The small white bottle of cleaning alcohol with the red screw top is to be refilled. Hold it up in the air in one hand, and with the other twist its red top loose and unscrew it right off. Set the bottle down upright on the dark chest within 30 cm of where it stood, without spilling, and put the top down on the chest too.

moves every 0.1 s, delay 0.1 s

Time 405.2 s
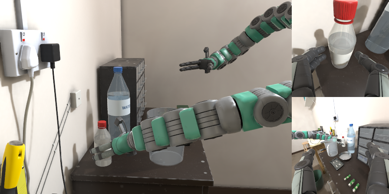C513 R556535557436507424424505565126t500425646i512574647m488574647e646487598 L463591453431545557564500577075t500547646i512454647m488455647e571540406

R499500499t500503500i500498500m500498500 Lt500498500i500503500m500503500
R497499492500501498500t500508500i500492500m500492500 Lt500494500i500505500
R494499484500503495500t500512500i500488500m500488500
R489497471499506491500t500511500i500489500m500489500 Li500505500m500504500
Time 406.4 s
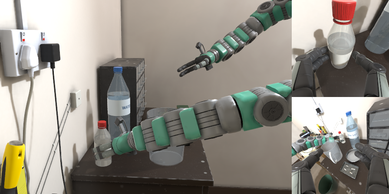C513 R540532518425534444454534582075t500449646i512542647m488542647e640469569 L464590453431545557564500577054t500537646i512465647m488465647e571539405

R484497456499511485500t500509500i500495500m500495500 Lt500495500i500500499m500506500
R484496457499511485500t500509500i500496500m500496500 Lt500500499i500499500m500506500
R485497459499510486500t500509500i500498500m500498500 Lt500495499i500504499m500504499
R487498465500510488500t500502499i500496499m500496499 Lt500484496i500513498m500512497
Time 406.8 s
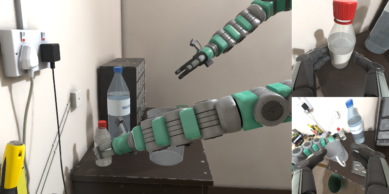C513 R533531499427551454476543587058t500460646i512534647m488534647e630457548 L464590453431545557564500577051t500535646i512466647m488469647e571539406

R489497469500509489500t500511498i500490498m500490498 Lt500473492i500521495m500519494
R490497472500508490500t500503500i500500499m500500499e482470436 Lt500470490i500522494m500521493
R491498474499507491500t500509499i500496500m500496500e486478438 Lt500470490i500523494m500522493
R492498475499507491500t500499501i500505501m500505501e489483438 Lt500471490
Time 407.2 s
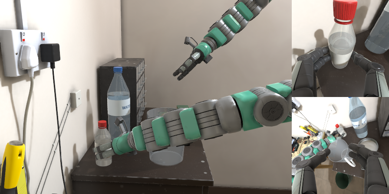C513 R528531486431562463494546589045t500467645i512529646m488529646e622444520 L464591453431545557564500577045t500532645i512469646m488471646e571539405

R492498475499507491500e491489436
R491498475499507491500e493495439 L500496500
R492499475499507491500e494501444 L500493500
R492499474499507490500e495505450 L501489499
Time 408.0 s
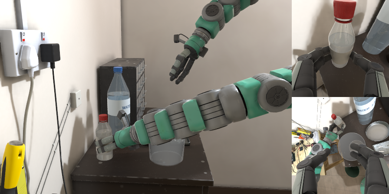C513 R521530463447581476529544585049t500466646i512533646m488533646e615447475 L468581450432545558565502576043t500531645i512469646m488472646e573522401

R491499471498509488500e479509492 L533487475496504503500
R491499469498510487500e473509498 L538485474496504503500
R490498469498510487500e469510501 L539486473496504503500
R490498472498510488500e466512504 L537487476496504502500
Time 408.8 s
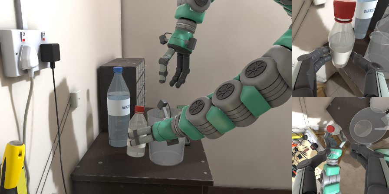C513 R514529438475595484564529571049t500466646i512533646m488533646e589459472 L497571430432545558570516569043t500531645i512469646m488472646e590493386

R493499479499507492500e470527489 L526488485498503501500t500473491i500523493m500521494
R494500484499505493500e476526488 L522492487499502501500
R496501490499504495500e483521490 L513494492499502501500
R498501494e491513493 L507496497
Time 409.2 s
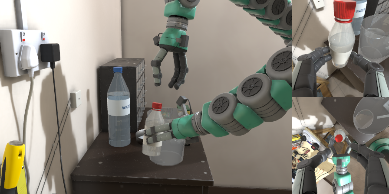C513 R512529431485598485574521564049t500466646i512533646m488533646e578469468 L507567424433545558572520567043t500531645i512469646m488472646e596487380

Re497505497
R500500499500500500500
hold
hold
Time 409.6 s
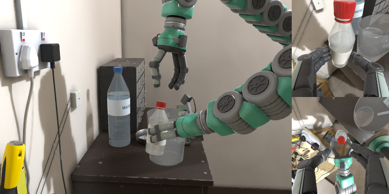C513 R512529430486598485575520563049t500466646i512533646m488533646e578471467 L508566423433546559572520566043t500531645i512469646m488472646e596486380

R498505501499500499500t500504500i500495500m500495500e497502500
R495510502498499498500t500507498i500495499m500495499e495505500
R492518502497499497500t500502500i500498500m500498500e491511500
R491523502496499496500t500504500i500497500m500497500e489517499
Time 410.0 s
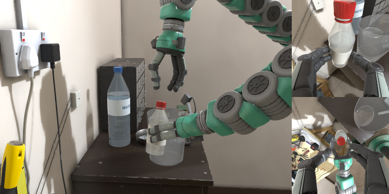C513 R511532430488598483575520563041t500471645i512529646m488529646e575473467 L508566423433546559572520566043t500531645i512469646m488472646e596486380

R493522501496499497500t500512497i500491498m500491498
R496517499t500502500i500498500m500498500
R498511498t500497501i500501501m500501501
R499506499500500500500
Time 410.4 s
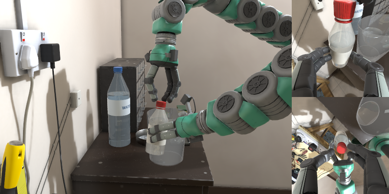C513 R508541430492597479575520563031t500477644i512525646m488525646e573478467 L508566424434546559572520566043t500531645i512469646m488472646e596486380

Rt500496501
R500500500i500501500m500501500
hold
hold
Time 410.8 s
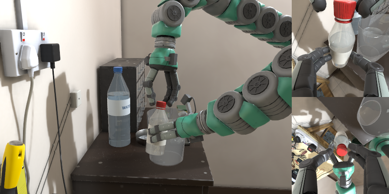C513 R508542430492597479575520563040t500471646i512528647m488528647e572479467 L508566423434546559572520566043t500531645i512469646m488472646e596486380

Rt500503500i500497500m500497500
Rt500506500i500495500m500495500
Ri500495500m500495500
Rt500506500i500495500m500495500
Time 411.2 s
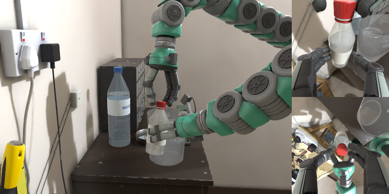C513 R508542430492597479575520563033t500475646i512525647m488525647e572479467 L508566424434546559572520566043t500531645i512469646m488472646e596486380

Rt500505500i500495500m500495500
Rt500505500i500495500m500495500
Rt500505500i500495500m500495500
Rt500505500i500499500m500500499
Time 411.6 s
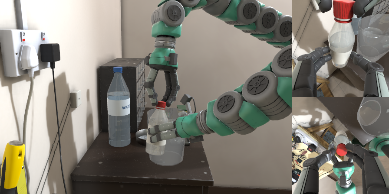C513 R508542430492597479575520563023t500481646i512520647m488520647e572479467 L508566423434546559572520566043t500530645i512469646m488472646e596486380

Rt500501499i500498499m500498499
Rt500511496i500490497m500490497
Rt500520490i500482493m500481493
Rt500527485i500477490m500476490
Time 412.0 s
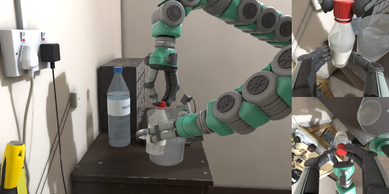C513 R508542430492597479575520563019t500483645i512519647m488519646e572479467 L508566424434546559572520566043t500530645i512469646m488472646e596486380

R500500500500499500500t500526486m500478491
R500500500501493501500t500526486i500478491
R500499500501487503500
R500500499501480505500
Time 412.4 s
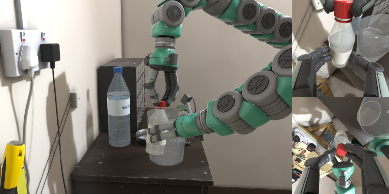C513 R508542430492598479570520568017t500484645i512518646m488518646e572479467 L508566423433546559572520566043t500531645i512469646m488472646e596486380

R501500499502475506500i500477491
R501499499503469507500
R501499500503463508500
R501499500503456509500e499502505
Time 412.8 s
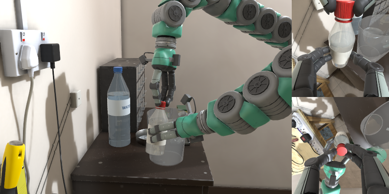C513 R508542430491598480537522590016t500484644i512519647m488516646e572480469 L508566423433546559572520567043t500531645i512470646m488472646e596486380

R501500500503451510500t500525487i500474489m500483493
R502500499504449511500i500472488m500486494e498505505
R501500500504449511500t500523488i500469486m500491496e498506506 Li500524492m500520495
R501500500504449511500t500519491m500494497e499503503
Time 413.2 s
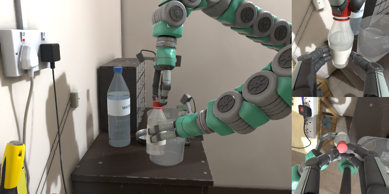C513 R509542430491598479466516592006t500490642i512524648m488502640e572481471 L508566423433546559572519567042t500530645i512468646m488472646e596486380

R500500500504448511500i500466485m500495498e499501503
R500500499504449511500t500517490i500475490e499502502 Lt500477492i500529491m500522493
R500501501504450510500t500515492i500490497m500492497e498504503 Lm500518494
R500501501504449510500m500491497e499500502
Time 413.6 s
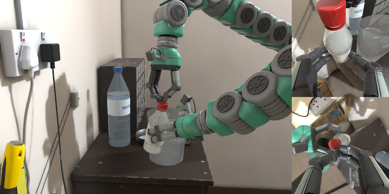C513 R509542430491597479410501543000t500497640i512503640m488503641e572481472 L508566424434546559572519566040t500527644i512467646m488475646e596486380

R500500502504449511500t500494506i500511506m500506506e499500503
R501500501503461509500t500494506e500500502
R500500501501481504500t500496504m500503504e500500501 Lt500475491i500529491m500514496
Rt500500501m500498501
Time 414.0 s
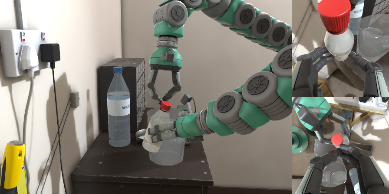C513 R509542431491597479402488483000t500494645i512511646m488507646e572481473 L508566424434546559572520566038t500528645i512468646m488477645e596486380

Rt500507497i500494498m500495498
R500500500500500500500t500514493i500487495m500490495
R500495502t500506496i500493497m500498497e502493499
R500488505t500486501i500511501m500513501e505485498
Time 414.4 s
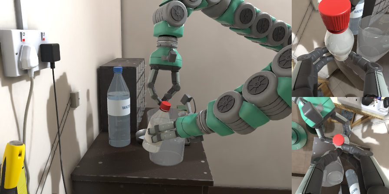C513 R509542431492597479403488481000t500498643i512507645m488505645e572480473 L508566423434546559572520566038t500528645i512468646m488478645e596486380

R500480511501500501500t500474502i500523502m500524501e506481501
R498473518502501503500t500470503i500525502m500522502e507479504
R496472520503501504500m500519501e509477503 L498501501
R495477519503501504500t500489500e509480501 L496503503499500499500
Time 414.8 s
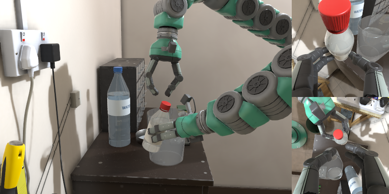C513 R509533437489597480403485481036t500473646i512528647m488525646e575471474 L508566424434546559572520566038t500528645i512468646m488478645e596486380

R496486514503501503500e506488501 L491507506498499497500
R497492509502502502500e503494502 L485510509498499496500
R499496504500510500500 L480513513497499495500
R500499502498522497500 L477516516497499495500
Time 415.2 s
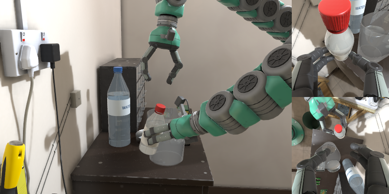C513 R507527442485597483403482484049t500466645i512533647m488533647e577467474 L503570427436550558573518566038t500528645i512468646m488478645e591489386

R500500500495533494500 L476518518496498494500
R500500499493542493500 L474515518496498493500
R500500500493546492500 L473513520496499493500
R501500500493548492500 L473514521496499493500
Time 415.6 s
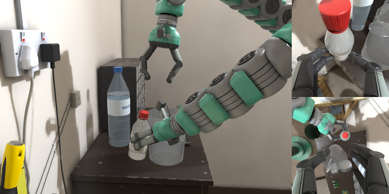C513 R507527442484597484407491537050t500466645i512533647m488533647e578466472 L493577435441560554574514566038t500528645i512469646m488478645e583498394

R501500500493547492500 L473511521497499494500
R500500500493547492500e501500498 L474513520497498494500
R500500500493548492500 L479515514497498495500
R500500501493548492500 L486518508
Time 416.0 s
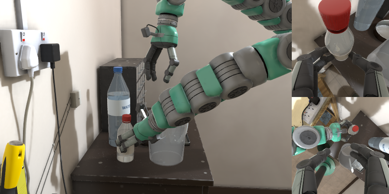C513 R507527442484597484454507588050t500466645i512533647m488533647e578466470 L483583444447569549575510566038t500528645i512469646m488478645e575510401

R500500500492547492500 L492514503500499500500
R500500499492548492500 L497512502
R500500500493548492500e500501498 L499505501
R499500500493547493500e500500499 L500502500
